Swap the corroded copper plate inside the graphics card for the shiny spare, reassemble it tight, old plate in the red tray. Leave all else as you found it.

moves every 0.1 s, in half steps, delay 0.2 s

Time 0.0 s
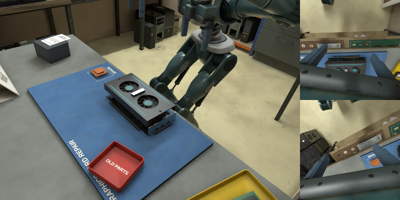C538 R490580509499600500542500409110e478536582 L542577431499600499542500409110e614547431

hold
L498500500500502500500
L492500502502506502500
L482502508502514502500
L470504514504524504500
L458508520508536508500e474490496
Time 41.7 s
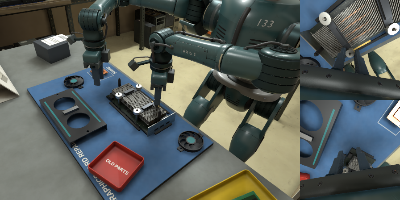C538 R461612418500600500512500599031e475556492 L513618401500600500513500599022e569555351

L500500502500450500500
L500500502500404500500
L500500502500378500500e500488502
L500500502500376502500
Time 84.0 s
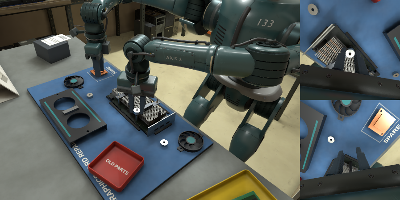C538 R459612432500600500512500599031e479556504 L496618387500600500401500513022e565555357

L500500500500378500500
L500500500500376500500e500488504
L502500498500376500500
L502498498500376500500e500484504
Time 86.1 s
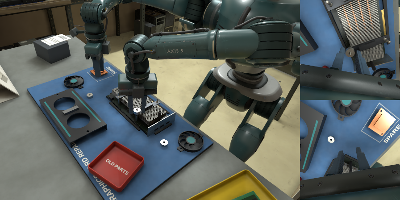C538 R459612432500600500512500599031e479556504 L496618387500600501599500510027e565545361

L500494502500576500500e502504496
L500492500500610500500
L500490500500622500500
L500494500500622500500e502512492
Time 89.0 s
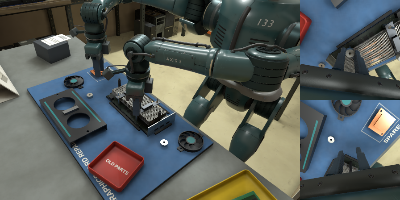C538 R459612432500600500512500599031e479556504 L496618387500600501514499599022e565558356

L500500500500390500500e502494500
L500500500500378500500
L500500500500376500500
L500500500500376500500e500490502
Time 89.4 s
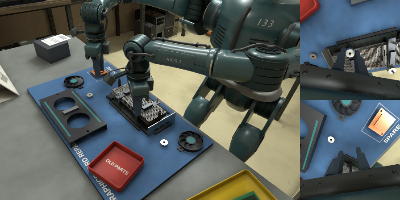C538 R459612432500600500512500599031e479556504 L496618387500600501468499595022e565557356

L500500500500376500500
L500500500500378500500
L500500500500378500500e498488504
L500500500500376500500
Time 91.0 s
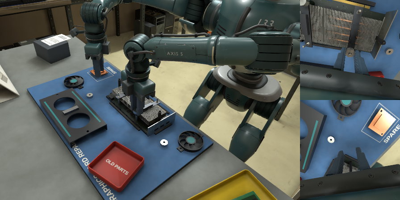C538 R459612432500600500512500599031e479556504 L496617387499600501569501428022e565549359

L500496500500404500500
L500490498500452500500
L500488498500486500500
hold
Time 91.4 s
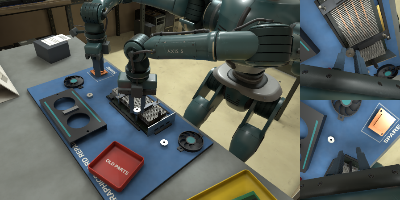C538 R459612432500600500512500599031e479556504 L496617387499600500600501497022e565546360

hold
hold
R508496498 L500496500
R518490494 L500488500
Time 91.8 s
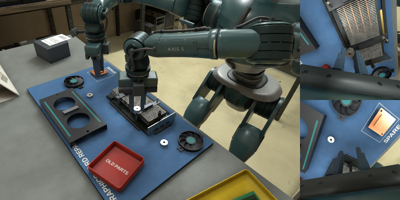C538 R459612432500600500512500599031e479556504 L496616387499600500600500510022e565545360

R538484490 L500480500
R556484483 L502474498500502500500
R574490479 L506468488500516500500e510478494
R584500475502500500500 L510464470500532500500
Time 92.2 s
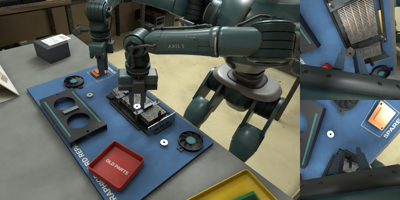C538 R465610430500600500512500599031e479556504 L496613387499600500600501509022e565544360

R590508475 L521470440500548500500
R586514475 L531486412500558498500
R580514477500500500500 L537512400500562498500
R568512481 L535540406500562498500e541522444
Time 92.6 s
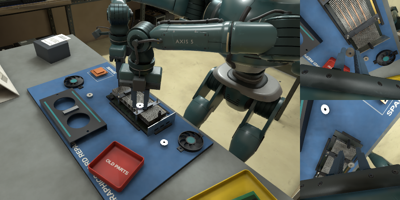C538 R480610426499600500512500599031e477554500 L498607381499600500599501488022e569540356

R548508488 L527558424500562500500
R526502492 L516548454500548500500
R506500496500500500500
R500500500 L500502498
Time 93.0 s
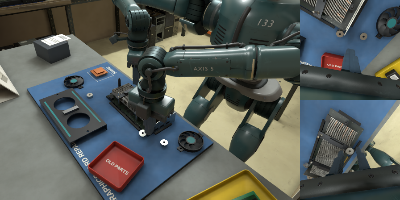C538 R495612421499600500512500599031e476554493 L505615360499600501582501442000e578545344

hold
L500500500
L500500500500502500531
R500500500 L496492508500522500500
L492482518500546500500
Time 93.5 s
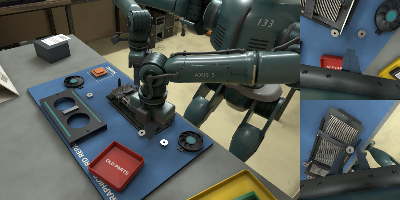C538 R495612421499600500512500599031e476554493 L506616359500600500579501438000e578547342

L480476540500570500500
L471474560500586498500e468498536
L473486558500582498500e466498538
L482498540500566500500
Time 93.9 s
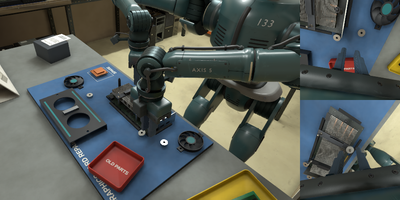C538 R495612421499600500512500599031e476554493 L504613363499600500557501418026e576547344

L492506518500538500500
hold
L500500500500502500500
hold
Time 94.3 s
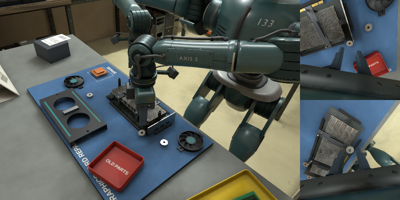C538 R495612421499600500512500599031e476554493 L500611372500600500515500401031e571548350

L500500498500502500500
L496502498508510492500
L492504496516522484500
L490504492520528480500
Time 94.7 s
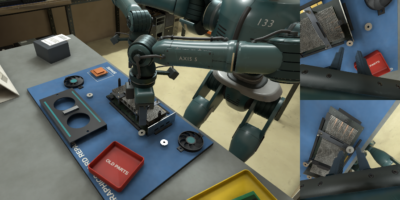C538 R495612421499600500512500599031e476554493 L500612372500600500511500401031e571548350

L490504492520528480500
L494502496514518486500
hold
hold
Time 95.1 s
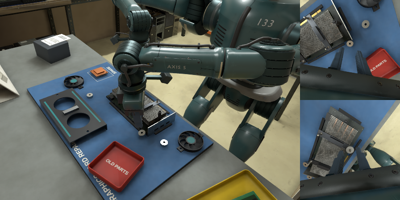C538 R495612421499600500512500599031e476554493 L498612371514598512494513401031e565555357

L500500498
hold
L500508500500500500500
L502518502500500498500
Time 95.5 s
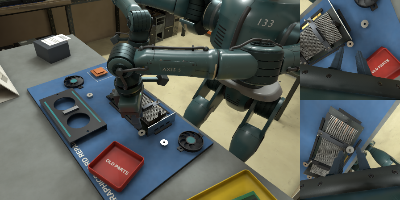C538 R495612421499600500512500599031e476554493 L498613370517598514492515402031e564556359

L506532504
L508544506500500498500
L510550506
L510548506
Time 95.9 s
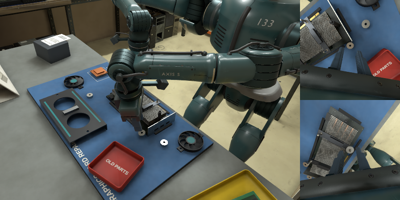C538 R495612421499600500512500599031e476554493 L498617371518597514492515402031e563558359

L508540506
L504526504
L502514502e498500502
hold
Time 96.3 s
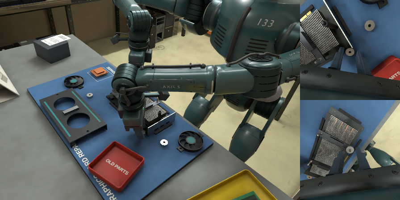C538 R495612421499600500512500599031e476554493 L500626372519597514492515402031e564563357

hold
L500500500500500500469
L500500500
hold
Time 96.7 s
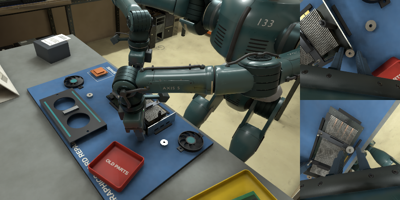C538 R495612421499600500512500599031e476554493 L500628372519597514492515402030e564563357

hold
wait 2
L498488498
L496474496
L492462494
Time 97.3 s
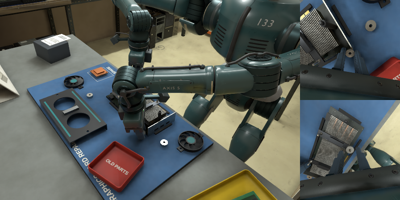C538 R495612421499600500512500599031e476554493 L500628372519597513492515402022e564563357

L490454494
L488444492
L492440488498498500500
L514456466492476502500
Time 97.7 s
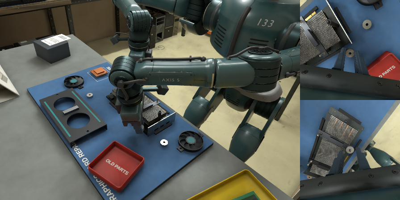C538 R495612421499600500512500599031e476554493 L499621371519597514492515402022e564560358

L535478444486450504500e553462427
L543518438482428510500e569470413
L537550450478416512500e563484429
L524552468480422514500
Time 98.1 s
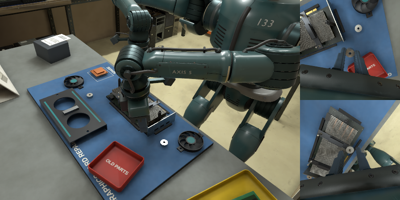C538 R495612421499600500512500599031e476554493 L502612362513599510516508402022e568553352

L512534482484438514500
L504518492490462508500
hold
hold
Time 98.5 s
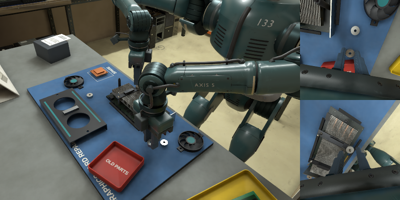C538 R495612421499600500512500599031e476554493 L507620356501600502559501419022e579551341

hold
R504506498 L500506502
R506514498 L500516502
R504524500 L500526500
R502528500 L500528500
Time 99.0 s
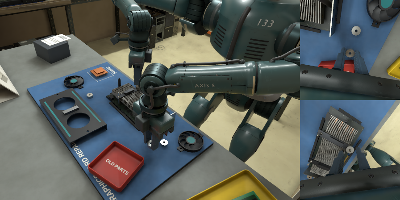C538 R495612421499600500512500599031e476554492 L507621356500600500564500423022e579551341

R500526500 L500524500
R500518500500500500469 L500520500500500502510
R500510500 L500512500500500502505
hold
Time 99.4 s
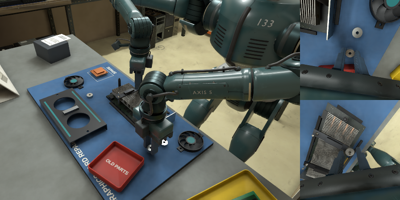C538 R496618421499600500512500599031e475556492 L507627356500600500564500423022e578554341

hold
R500500500500492500500
R500500500500450498500
R500500500500404498500
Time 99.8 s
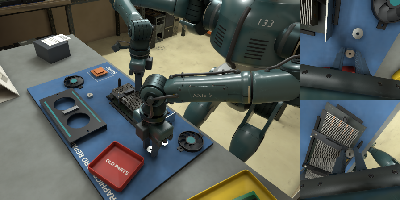C538 R496619421499600500512500599021e475557492 L507629356500600500564500423027e578555340

R500500500500380500500e500500500
R500500500498376500500
R500500500498376500500
R500500500500376498500e500498502
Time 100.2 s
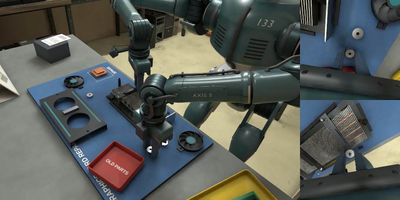C538 R496619421499600500457499590021e475557492 L507629356500600500564500423027e578555340

R500500500500376498500
R500500500500376500500
R500500500500376500500e500498500
R500500500500376500500
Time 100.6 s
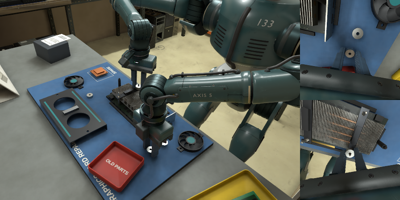C538 R496619420499600500406500533021e475557492 L507629356500600500564500423027e578555340

R500500500500374500500
R498500500500376498500
R498500500500376498500e500500502
R498500500500376500500
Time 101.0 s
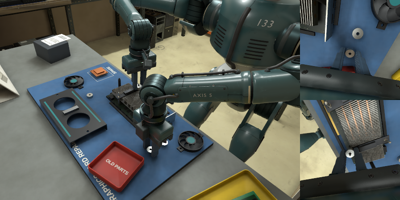C538 R496619420499600500422499438021e475558492 L507629356500600500564500423027e578555340

R498500500500376500500
R498500500500376500500e500500498
R498500500500376500500
R498500500500378500500
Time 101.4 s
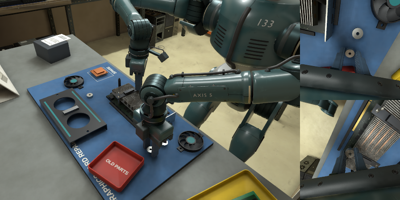C538 R496619421500600500489500401021e475558492 L507628356500600500564500423027e578555340

R498500500500376500500e500498500
R500500500500376500500 L500500500
R500500500500376500500
R500500500500384500500
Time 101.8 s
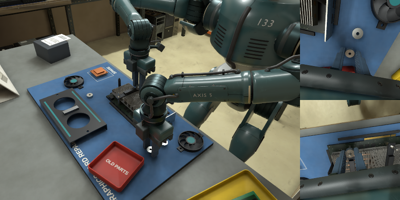C538 R496619421500600500579500438021e475558492 L507629356500600500564500423027e578555340

R500500500500426500500
R500500500500472500510
R500500500500496500505
hold
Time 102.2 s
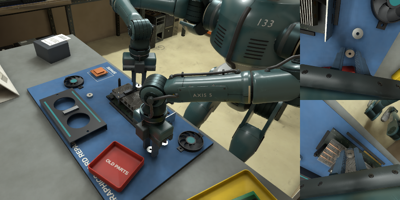C538 R496619421499600500600501509021e475559492 L507628356500600500564500423027e578555340

hold
R498500500500508500508
R500496500500550500500e500488504
R500492500500596500500
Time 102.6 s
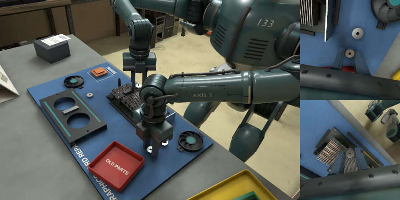C538 R496619421499600500599501511026e475559492 L507628356500600500564500423027e578555340

R500490500500618500500
R500492500500622500500
R500494500500622500500
R500498500500624500500e500496502
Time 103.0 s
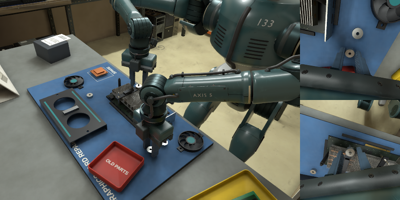C538 R496618421499600500589501455034e475558492 L507628356500600500564500423027e578555340

R500500500500624500500
R500500500500622500500
R500500500500624500500e502494498
R500500500500622502500
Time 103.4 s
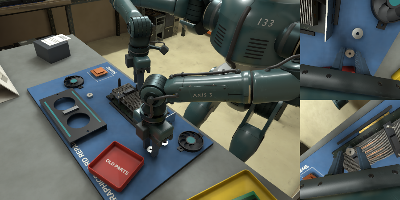C538 R496617421500600500532500405034e475557492 L507628356500600500564500423027e578555340

R500500500500622502500
R500500500500624500500
R500500500500626500500e500496500
R500500500500626500500
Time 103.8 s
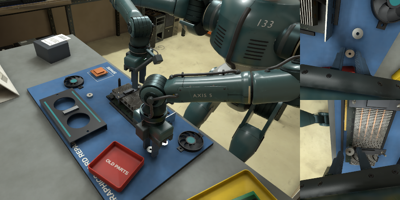C538 R496617421499600500437499422034e476557492 L507628356500600500564500423027e578555340

R500500500500622500500
R500500500500624500500e500498502
R500500500500622502500
R500500500500624502500
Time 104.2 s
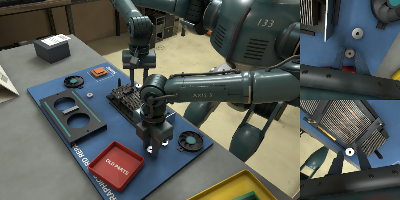C538 R496617421500600500400500491034e476556492 L507628356500600500564500423027e578555340

R500504500500624500500e500498500
R500508500500624500500
R500510500500624500500
R500510500500616500466e500500500
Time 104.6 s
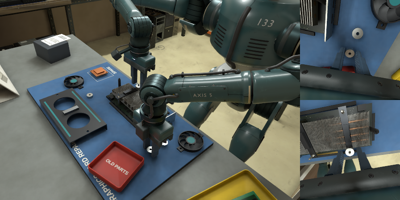C538 R496617421499600500439500579034e476556492 L507628356500600500564500423027e578555340

R500506500500574500500e500496500
hold
hold
hold
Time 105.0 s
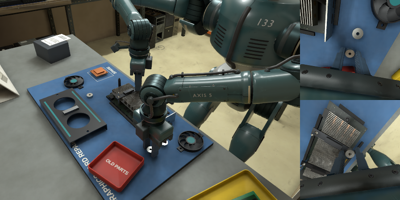C538 R496619421499600500507500600027e476556492 L507629356500600500564500423027e578555340

R500500500500500500500
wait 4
R500500502
hold
hold
R500500502500450500500 L500488500
R500500502500400500500 L502474502
R500500502500378500500e500500502 L506462506
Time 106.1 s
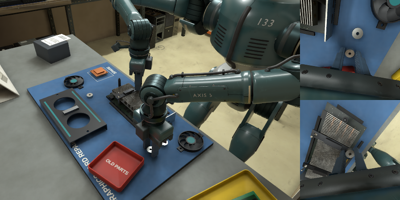C538 R496619421499600500508500600022e476556492 L507628356500600500564500423027e578555340

R500500502500376500500 L512454516
R500500502500376500500 L526446534e514456498
R500500502500376500500e500502504 L537444550
R500500504500376500500 L532456542
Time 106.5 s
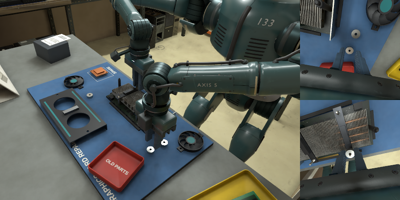C538 R496619420499600500429500571022e475556492 L508620359499600500564501423027e580550340

R500498504502374500500 L522472528
R498498504502374500500e500498502 L510488514
R498498504502374500500
R498498504502374500500
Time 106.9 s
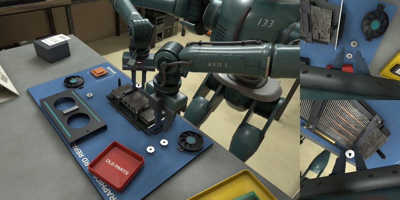C538 R496619420499600499401499490022e475557492 L515612366499600500564500423027e584542339

R498498504502376500500e500500500
R498498504502374500500
R498498502502376500500 L500500500
R496498502500376500500e500498502
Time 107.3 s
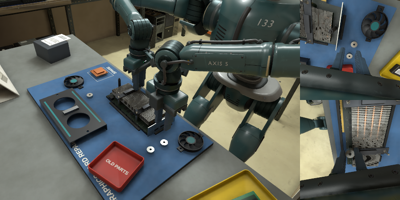C538 R497619420500600499447499415022e475557492 L515612366500600500564500423027e584542339

R496498502500376500500
R496498502500376500500
R496498502500374502500e500502502
R496498500500374502500 L500500500
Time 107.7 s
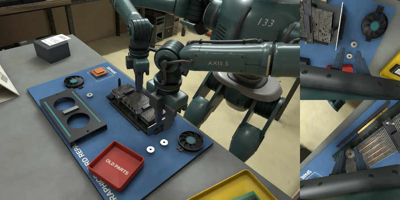C538 R497619421500600500533500405022e475557492 L515612366500600500564500423027e584542339

R498498500500374500500e500498500
R498498500500376500500
R498498500500384500500
R498498500500426500500
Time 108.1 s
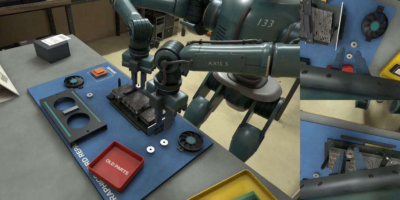C538 R496619421500600500595500467022e475558492 L515612366500600500564500423027e584542339

R498498500500470500510
R498498500500496500505
R500500500
hold
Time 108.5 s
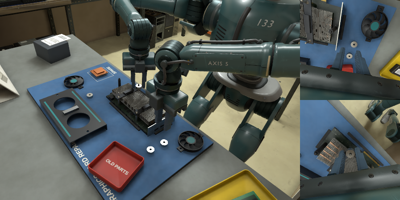C538 R496619421499600500599501511026e475558492 L515612366500600500564500423027e584542339

R500500500500508500508
R500496500500548500500e500492502
R500492500500594500500
R502490500500618500500
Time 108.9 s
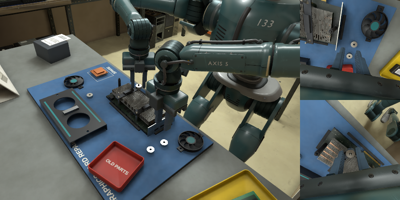C538 R496619421499600500600501505033e475558492 L515612366500600500564500423027e584542339

R502492500500624500500e500494502
R500496500500624500500e502490498
R500498500500622500500
R500500500500624500500
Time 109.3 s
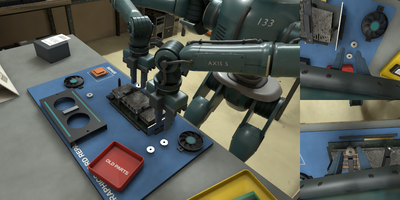C538 R496617421499600500577500436035e475557492 L515612366500600500564500423027e584542339

R500500500500624500500
R500500500500624500500e500498500
R500500500500624500500
R500500500500622500500
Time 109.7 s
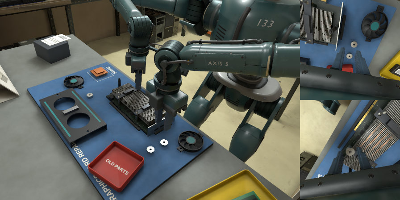C538 R496617421500600500499500400035e476556492 L515612366500600500564500423027e584542339

R500500500500624500500e500496502
R498500500500624502500
R500500500500622502500
R500500500500624500500e502494496
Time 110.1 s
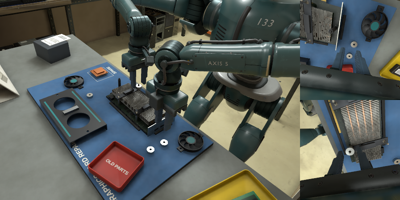C538 R496617421500600500421500439035e476556493 L515612366500600500564500423027e584542339

R500500500500624500500
R500500500500624500500
R500500500500624500500
R500504500500622500500e500494500
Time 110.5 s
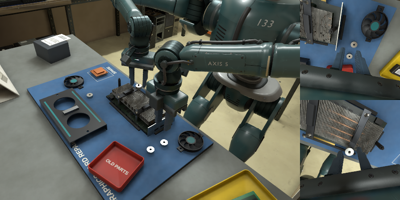C538 R496617421499600500406499534035e476555492 L515612366500600500564500423027e584542339

R500508500500624500500
R500510500500624500500
R500508500500614500465
R500504500500574500500
